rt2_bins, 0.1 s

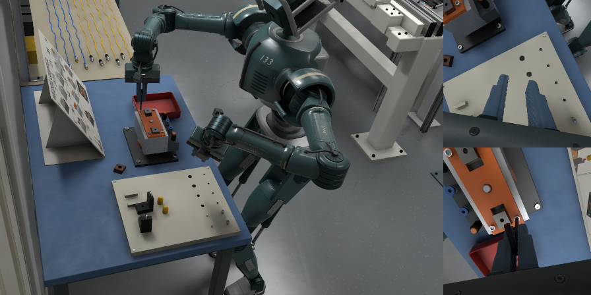R 472 -102 151, 0 0 -100, 98 -18 0, 5. L 369 220 156, 0 -48 -88, -77 56 -31, 24. Base. Camera 821 1250 1155, -34 -68 -65, -93 34 13

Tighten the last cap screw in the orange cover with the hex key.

0 128 128 128 128 128 128 255 128 128 128 128 128 128 199 128 128 128
